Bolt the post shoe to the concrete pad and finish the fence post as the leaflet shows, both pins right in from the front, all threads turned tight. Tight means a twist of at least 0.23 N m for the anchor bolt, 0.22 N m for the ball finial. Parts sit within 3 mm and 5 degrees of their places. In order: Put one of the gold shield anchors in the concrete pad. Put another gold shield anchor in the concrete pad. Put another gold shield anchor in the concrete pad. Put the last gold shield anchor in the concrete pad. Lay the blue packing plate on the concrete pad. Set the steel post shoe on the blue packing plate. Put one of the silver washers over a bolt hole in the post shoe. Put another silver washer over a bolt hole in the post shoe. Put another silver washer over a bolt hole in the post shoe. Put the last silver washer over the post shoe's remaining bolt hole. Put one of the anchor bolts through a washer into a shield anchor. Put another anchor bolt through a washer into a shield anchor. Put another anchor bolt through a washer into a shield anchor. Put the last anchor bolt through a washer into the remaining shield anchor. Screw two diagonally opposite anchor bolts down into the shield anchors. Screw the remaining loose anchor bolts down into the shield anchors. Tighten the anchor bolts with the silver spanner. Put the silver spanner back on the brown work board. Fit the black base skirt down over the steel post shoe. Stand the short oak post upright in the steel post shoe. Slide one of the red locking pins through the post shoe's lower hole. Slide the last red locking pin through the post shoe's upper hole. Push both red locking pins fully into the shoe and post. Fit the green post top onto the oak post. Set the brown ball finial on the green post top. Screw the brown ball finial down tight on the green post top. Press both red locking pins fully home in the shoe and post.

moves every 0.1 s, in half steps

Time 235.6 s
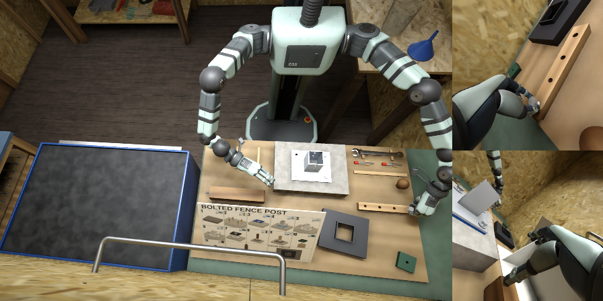C566 R513747325550578463564438454081t513490603i518589604m503590605r489590602e471679395 L657770295500600500539501592006t513474605i513446606m505464562r492466555e649696380

Lt501492497i501505498
Lt501485496i502511496m500500498r500500498
Lt502482494i503515495m500500497
Li502514495r500500498
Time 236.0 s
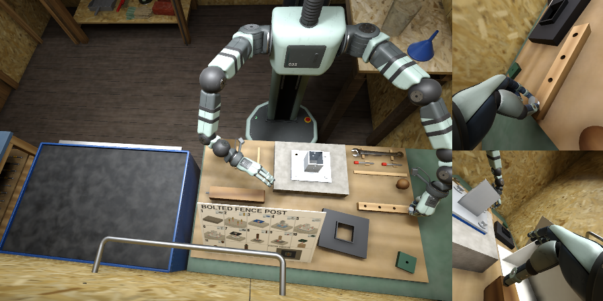C566 R513747325550578463564438454081t513490603i518589604m503590605r489590602e471679395 L657770295500600500539500592003t513471604i514447605m505463560r492466553e649696380

Lt501484495m500500497r500500498
Lr500500498
Lm500500497r500500498
hold
L497494503m500500497r500500498
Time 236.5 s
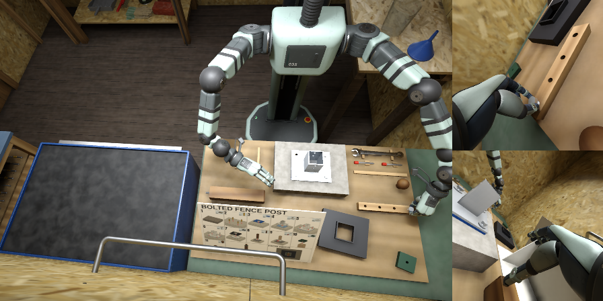C566 R513747325550578463564438454081t513490603i518589604m503590605r489590602e471679395 L657770295500600500539500592003t513471605i513447605m505463557r492466551e649696380

L497476503
L497456503
L497442503m500499498r500499498
L495440506500502500500
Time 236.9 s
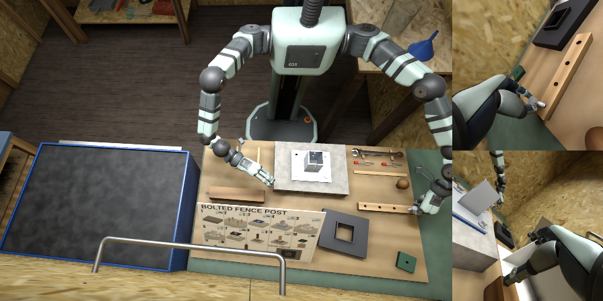C566 R513747325550578463564438454081t513490603i518589604m503590605r489590602e471679395 L657762294500600499539501592003t513471605i513447605m506463554r492466549e650689381

L484442513501506498500
L467444519501508498500
L448444529503514497500r500499499
L432442539503520497500
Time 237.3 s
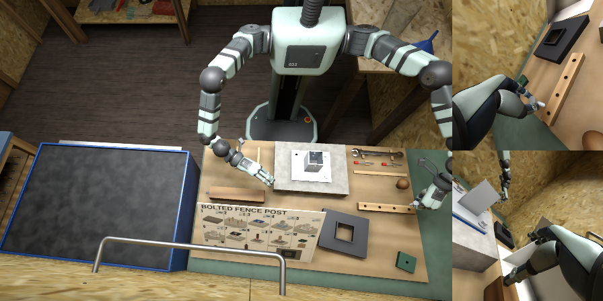C566 R513747325550578463564438454081t513490603i518589604m503590605r489590602e471679395 L652752297500600500543500590004t513471605i513447605m506462553r492465548e648675384

L421440543503524497500
L420440544504524495500e475434523
L417442544504524495500e471438525
L415448546504524495500
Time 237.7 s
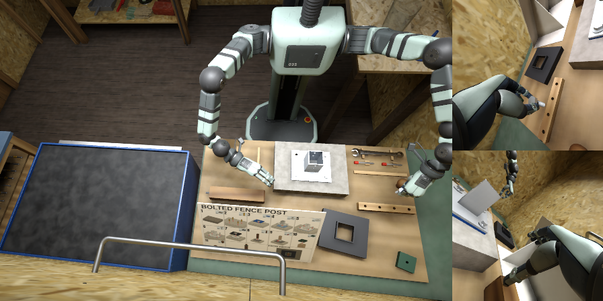C566 R513747325550578463564438454081t513490603i518589604m503590605r489590602e471679395 L635739306504600502558497581004t513471605i513447605m506462553r492464547e642659390

L414458547504526495500
L410470549503528497500
L407482552503528497500
L407492552504528495500
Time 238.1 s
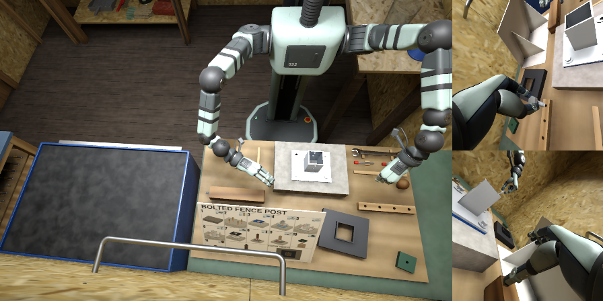C566 R513747325550578463564438454081t513490603i518589604m503590605r489590602e471679395 L613731318508600502575492566004t513471605i513447605m506462553r492464547e634648395

L406496551504528495500
L407498549504528498500
L407500552504528498500
L407498552503528497500
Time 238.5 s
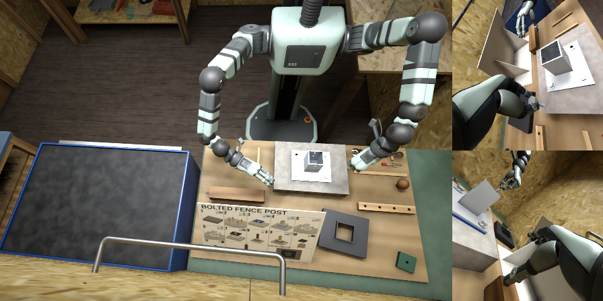C566 R513747325550578463564438454081t513490603i518589604m503590605r489590602e471679395 L593731330511599503587489548004t513471605i513447605m506462553r492464547e624643397

L407498552503528497500
L406500554504528495500
L406500554504528495500
L409498551503528497500
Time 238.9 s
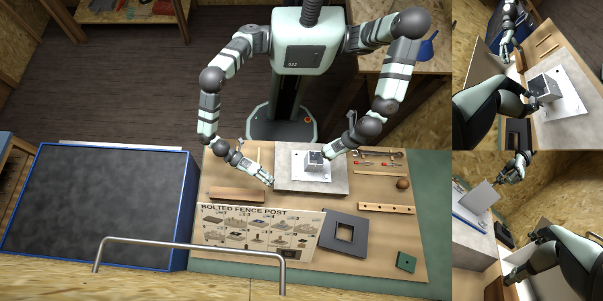C566 R512747325550578463564438454081t513490603i518589604m503590605r489590602e472679395 L575731340515599503594485530004t513471605i513447605m506462553r492464547e612640399

L407500552503528497500
L410504552503528497500
L420522547504526498500
L433544537503520500500
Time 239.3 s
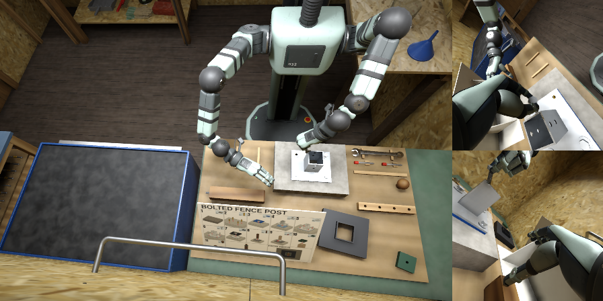C566 R512747325550578463564438454081t513490603i518589604m503590605r489590602e472679395 L553733352519598501598481507004t512471605i513447605m506462553r492464547e601641400

L463556521500512500500
L492556506500504500500
L506546500
L510536498
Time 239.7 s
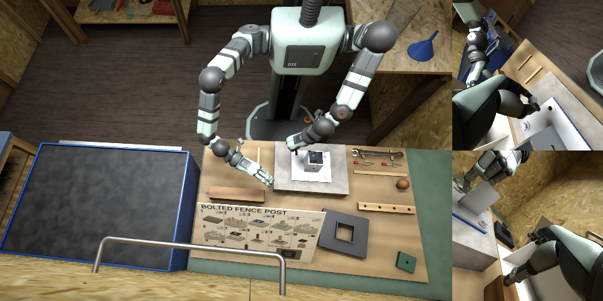C566 R512747325550578463564438454081t513490603i518589604m503590605r489590602e472679395 L548745355519598501598481501004t512471605i513447605m506462553r492464547e595647395

L508530497
L507526498
L506516500
hold
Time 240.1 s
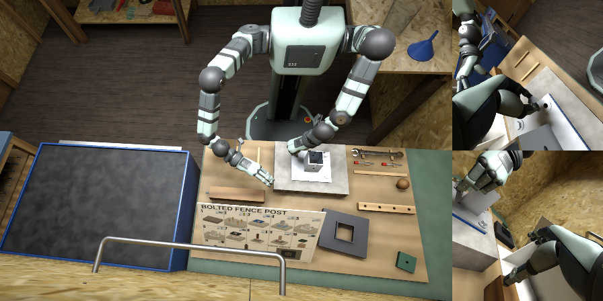C566 R512747325550578463564438454081t513490603i518589604m503590605r489590602e472679395 L549751354519598501598481502004t512471605i513447605m506462553r492464547e595650392

L503500503
hold
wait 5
L504498501
L506500500
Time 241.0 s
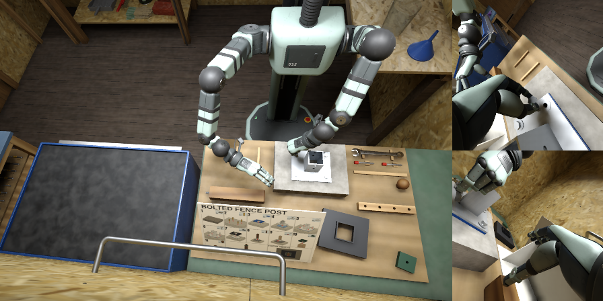C566 R512747325550578463564438454081t513490603i518589604m503590605r489590602e471679395 L549751354519598501598481502004t512471605i513447605m506462553r492464547e595650392

hold
L503498503
hold
L503498503
L506502502
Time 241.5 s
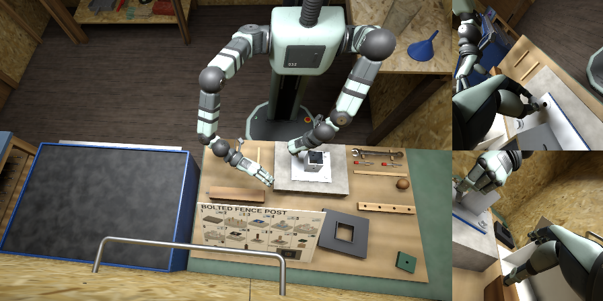C566 R512747325550578463564438454081t513490603i518589604m503590605r489590602e471679395 L550751353519598501598481502004t512471605i513447605m506462553r492464547e595650392

L510504501t503485494
L507506501
L504506501
L500504503
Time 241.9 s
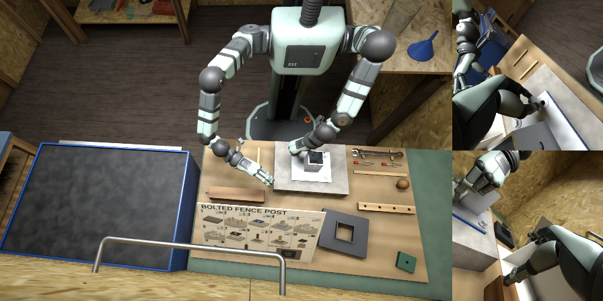C566 R512747325550578463564438454081t513490603i518589604m503590605r489590602e472679395 L551752353519598501598481501004t514471604i513447605m506462553r492464547e595651392

L499502502
L497500503
L499498502
L503498503499500507500
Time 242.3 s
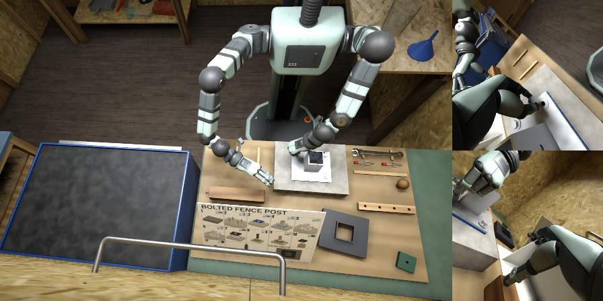C566 R512747325550578463564438454081t513490603i518589604m503590605r489590602e471679395 L550753353519598501598481502004t514471604i513447605m506462553r492464547e595651391

L509498502498500517500
L513500503500500516500t500485495
L512500505501500508500
L506502502
